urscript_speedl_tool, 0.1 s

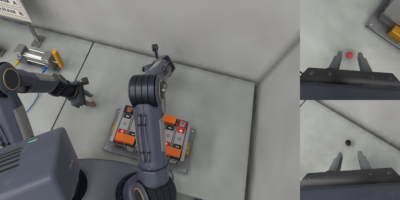R 47 995 652, -21 85 49, 92 0 39, 42. L -243 1040 492, 45 89 12, 26 0 -97, 43. Base. Camera 1099, 4 90 43, 100 -4 0

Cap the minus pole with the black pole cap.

speedl(in_tool([0.070, -0.021, 0.177, 0.00, 0.00, 0.00]), a=5) # right
rq_move(157) # right
speedl(in_tool([0.000, 0.000, 0.000, 0.00, 0.00, 0.00]), a=5) # left
rq_move(155) # left
set_base([0.000, 0.000, 0.00])
